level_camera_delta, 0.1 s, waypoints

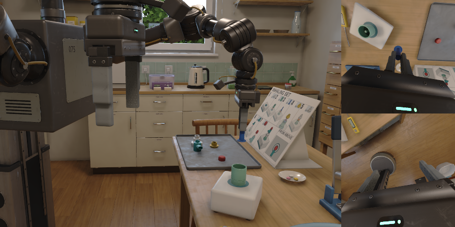R -71 82 412, 0 100 0, -16 0 -99, 110. L 230 235 897, 0 100 1, 10 -1 100, 14. Base. Camera 442, 0 21 98, 100 -1 0

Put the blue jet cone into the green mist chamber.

R499500500500500500500 L475504407499496500486 B500500500
